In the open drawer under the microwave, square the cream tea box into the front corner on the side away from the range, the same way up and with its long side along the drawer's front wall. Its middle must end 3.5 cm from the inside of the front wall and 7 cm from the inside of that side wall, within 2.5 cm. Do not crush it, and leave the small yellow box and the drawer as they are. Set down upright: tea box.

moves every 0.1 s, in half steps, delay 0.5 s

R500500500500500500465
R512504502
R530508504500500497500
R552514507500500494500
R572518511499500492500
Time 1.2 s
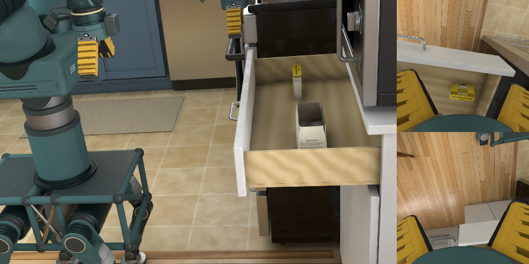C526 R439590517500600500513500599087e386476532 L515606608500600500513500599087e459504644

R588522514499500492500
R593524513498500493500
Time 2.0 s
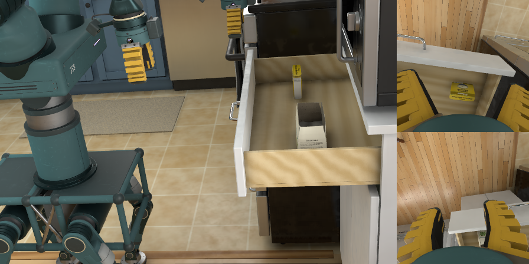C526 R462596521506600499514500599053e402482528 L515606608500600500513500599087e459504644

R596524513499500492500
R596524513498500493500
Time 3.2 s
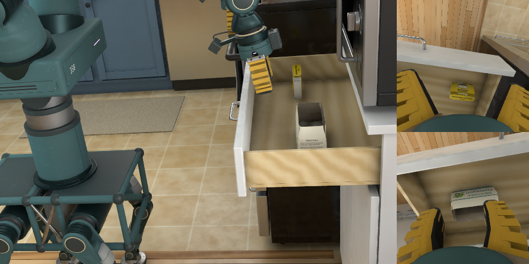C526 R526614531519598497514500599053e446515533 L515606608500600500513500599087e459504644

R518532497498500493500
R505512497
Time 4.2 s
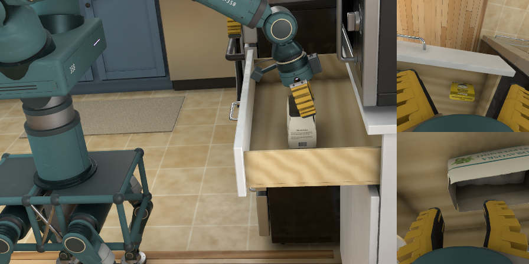C526 R547630533527596496513500599053e459544540 L515606608500600500513500599087e459504644

R492502556503500515500
R493502536502500510500
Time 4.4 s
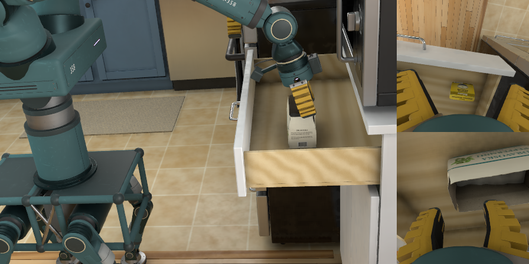C526 R547630533527596496513500599053e459544540 L515606608500600500513500599087e459504644

hold
R500500500
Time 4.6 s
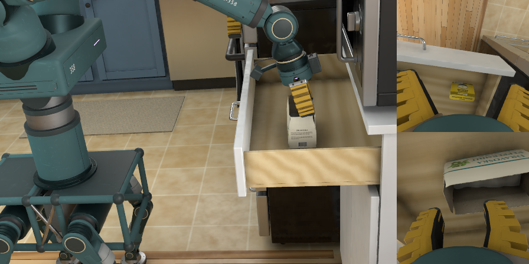C526 R546631536524597497513500599053e460544541 L515606608500600500513500599087e459504644

hold
R502502501
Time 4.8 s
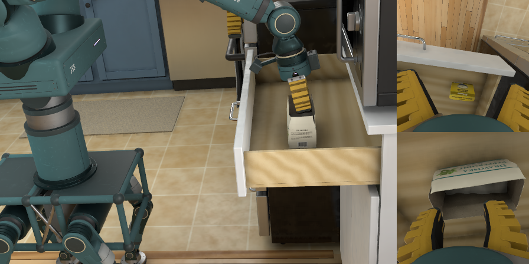C526 R546631542518598498513500599053e461545545 L515606608500600500513500599087e459504644

R500504506500500503500
R501510508
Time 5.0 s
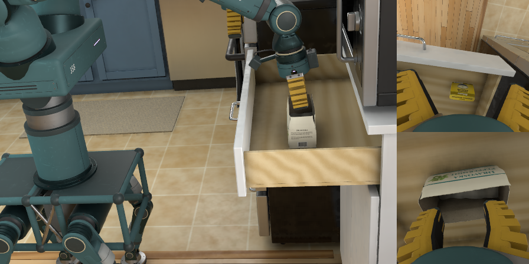C526 R545631545515599498513500599053e462545547 L515606608500600500514500599087e459504644

R503528505
R504544501
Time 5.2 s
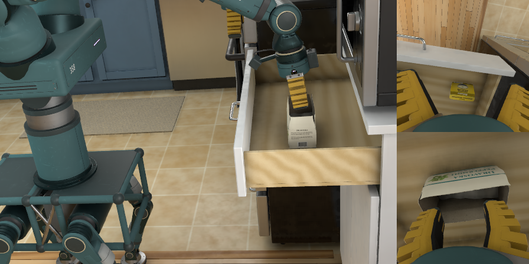C526 R545631545515599498513500599053e462545547 L515606608500600500513500599087e459504644

R507550498
R507546498
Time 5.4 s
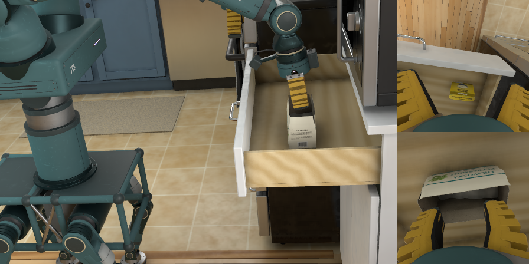C526 R545631545515599498513500599053e462546547 L515606608500600500513500599087e459504644

R495528491500500500500
R480510480
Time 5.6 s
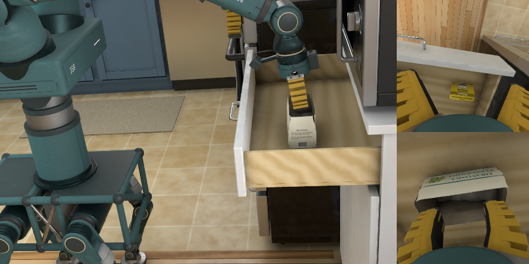C526 R545633546514599498513500599053e462547548 L515606608500600500513500599087e459504644

R469500466500502503500e487470463
R461498457500506503500e485464456
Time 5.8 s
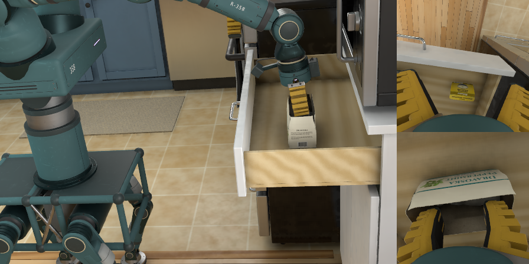C526 R546638546514599498513500599053e463551549 L515606608500600500513500599087e459504644

R453498447502506504500e483460455
R448496443502506504500e477458452
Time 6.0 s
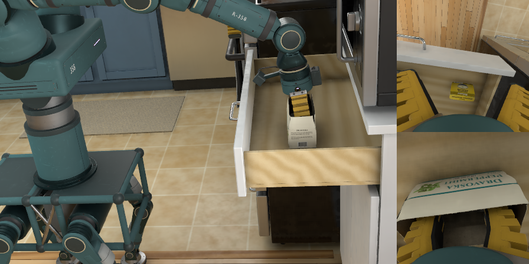C526 R546643546513599498512500599053e463557550 L515606608500600500514500599087e459504644

R445500441500504506500e479470454
R450498442500502506500e476472457
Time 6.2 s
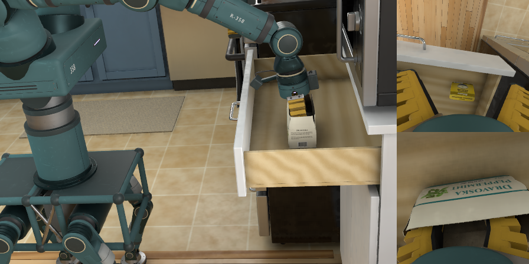C526 R543643543513599498513500599053e463556548 L515606608500600500513500599087e459504644

R448498441500500506500e475476455
R450498442499496504500
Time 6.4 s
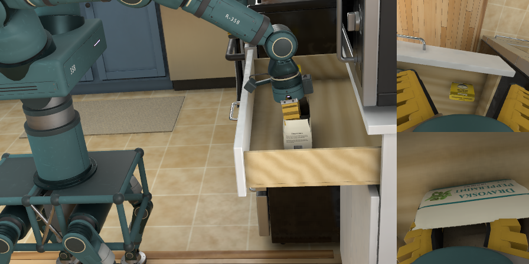C526 R539643538512599498515500599053e461552543 L515606608500600500513500599087e459504644

R454500449500496503500
R465498458500496503500
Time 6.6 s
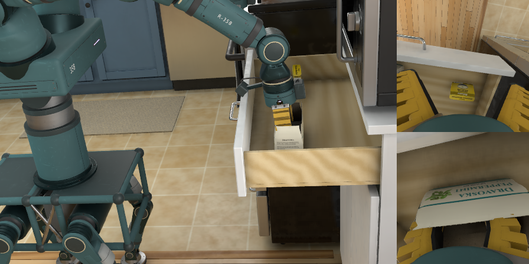C526 R533643532510599499517500598053e459548538 L515606608500600500513500599087e459504644

R475500468500496503500
R484498479500496503500
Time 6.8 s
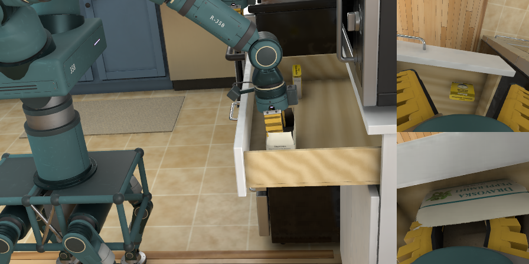C526 R527643525508600499518500598053e456544533 L515606608500600500513500599087e459504644

R495488493
R506472505
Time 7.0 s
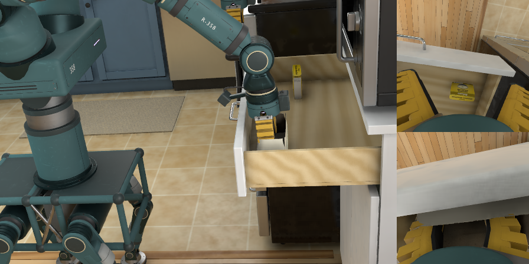C526 R522643519507600498516500599053e453542529 L515606608500600500513500599087e459504644

R511452509
R506438505
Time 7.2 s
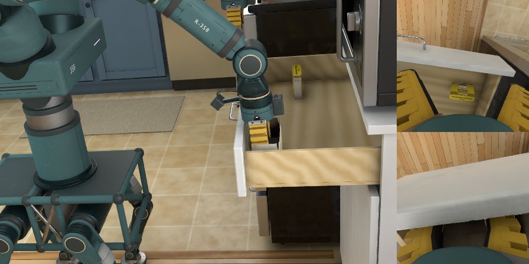C526 R518642514506600499515500599053e451540525 L515606608500600500513500599087e459504644

R503436503
R500444500
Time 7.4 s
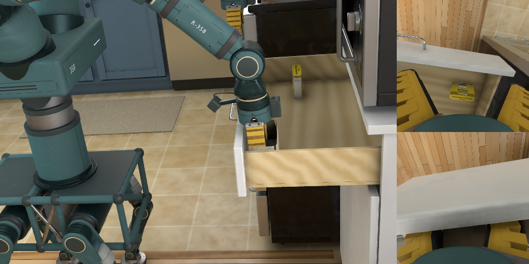C526 R517642513505600499513500599053e450539523 L515606608500600500513500599087e459504644

R500466500
hold
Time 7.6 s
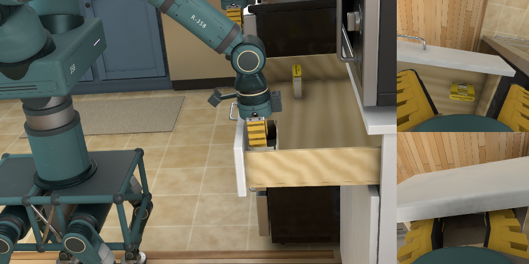C526 R518638513505600499513500599053e450538524 L515606608500600500514500599087e459504644

hold
hold
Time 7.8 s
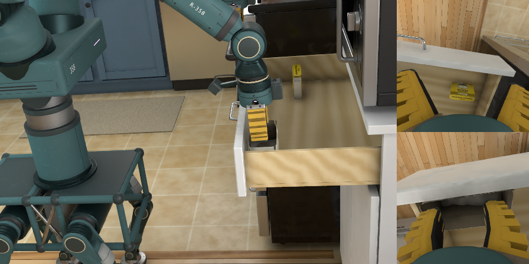C526 R518631514505600499513500599053e449533524 L515606608500600500513500599087e459504644

R494484500500500500534
R486466501
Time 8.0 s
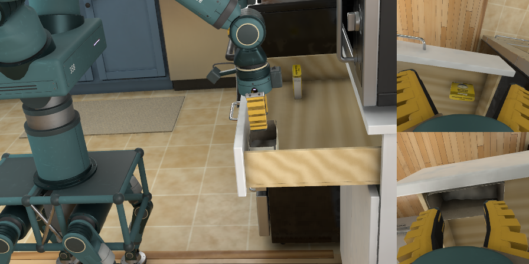C526 R518625514505600499513500599053e447528524 L515606608500600500513500599087e459504644

R473450504
R458444507
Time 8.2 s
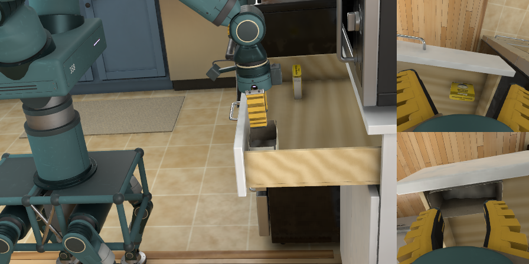C526 R518625514505600499513500599053e447528525 L515606608500600500513500599087e459504644

R444448508
R434458510
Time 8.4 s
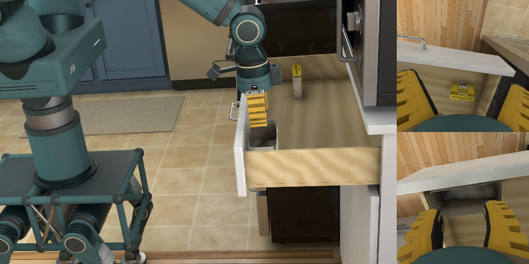C526 R518624514505600499513500599053e446527524 L515606608500600500513500599087e459504644

R437468510
R451478506
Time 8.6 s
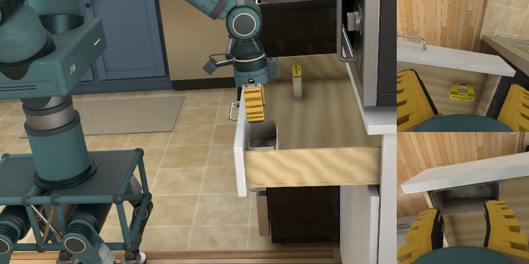C526 R516620514505600499513500599053e445525524 L515606608500600500513500599087e459504644

R473490501
R492498501
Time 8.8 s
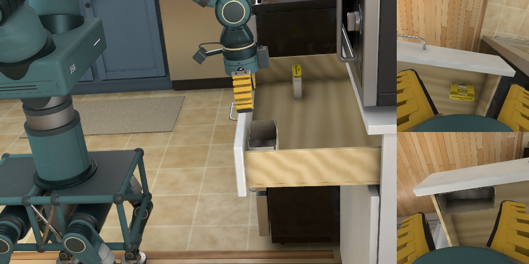C526 R511614515506600499513500599086e441517524 L515606608500600500513500599087e459504644

hold
hold
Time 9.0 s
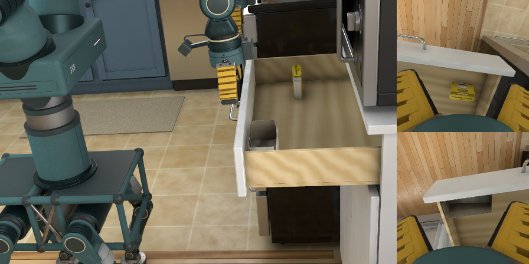C526 R504609516506600499513500599087e436510524 L515606608500600500513500599087e459504644

hold
hold
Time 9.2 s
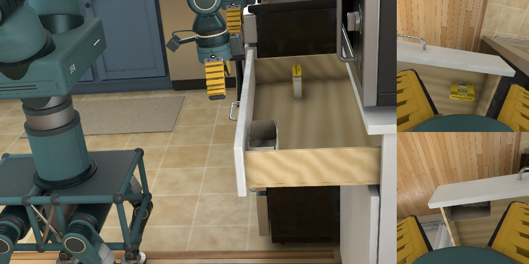C526 R499607517506600499513500599087e432505524 L515606608500600500513500599087e459504644

hold
hold
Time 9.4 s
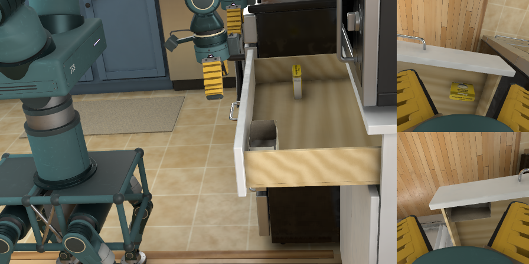C526 R499607517505600499513500599087e431504524 L515606608500600500513500599087e459504644

hold
hold
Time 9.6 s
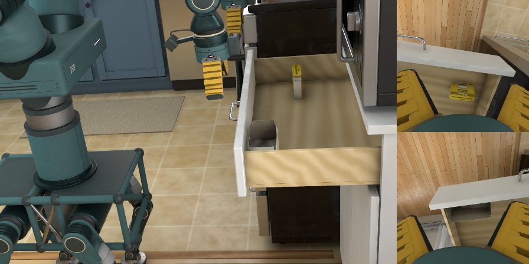C526 R499607517505600499513500599087e431504524 L515606608500600500513500599087e459504644

hold
hold
